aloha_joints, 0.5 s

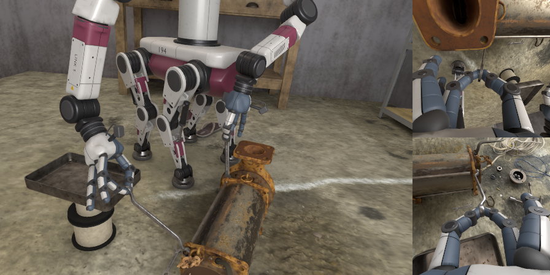R joints 47 48 63 40 -84 57 90, 361 -547 268, 73 8 -68, 24 -96 15, 0, tips 0 -6 143, 23 78 145, 0 4 146, -23 89 140. L joints 70 -9 75 61 41 53 17, 370 -174 313, -8 -22 -97, 34 -92 18, 0, tips 0 6 144, 23 -78 145, 0 -5 146, -23 -78 145. Torso joints 9. Camera 851 -818 660, -61 68 -41, 72 69 7
[1.215, -0.160, 1.316, 1.065, 0.723, 0.928, 0.299, 0.00, 0.000, 0.006, 0.144, 0.023, -0.078, 0.145, 0.000, -0.005, 0.146, -0.023, -0.078, 0.145, 0.813, 0.833, 1.104, 0.692, -1.472, 1.002, 1.566, 0.00, 0.000, -0.006, 0.143, 0.023, 0.078, 0.145, 0.000, 0.004, 0.146, -0.023, 0.089, 0.140, 0.009]

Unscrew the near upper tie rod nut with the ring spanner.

[1.212, -0.162, 1.307, 1.074, 0.681, 0.931, 0.339, 0.00, 0.000, -0.021, 0.126, 0.023, -0.078, 0.145, 0.000, 0.035, 0.114, -0.023, -0.079, 0.145, 0.798, 0.852, 1.162, 0.706, -1.534, 1.028, 1.578, 0.00, 0.000, 0.007, 0.136, 0.023, 0.075, 0.146, 0.000, -0.021, 0.131, -0.023, 0.086, 0.142, 0.009]
